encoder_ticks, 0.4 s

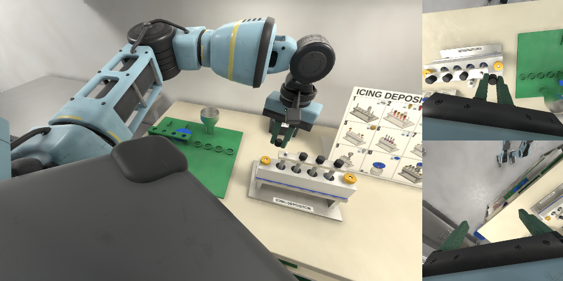R joints 4 131 41 106 -44 98 -141, 349 -314 1305, 0 0 -100, 0 100 0, 110. L joints 123 40 -99 101 103 -90 72, 475 190 1099, 0 0 -100, -20 98 0, 18. Torso joints 481. Base. Head 48 43. Camera 116 62 1409, 49 55 -68, 75 -67 0
2098,3542,2519,3254,1551,3165,448,110,3452,2501,925,3198,3223,1023,2867,18,481,0,0,2048,2597,2533

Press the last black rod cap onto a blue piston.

2100,3541,2520,3254,1551,3166,448,110,3441,2445,919,3151,3219,1041,2870,9,480,0,0,2048,2596,2533
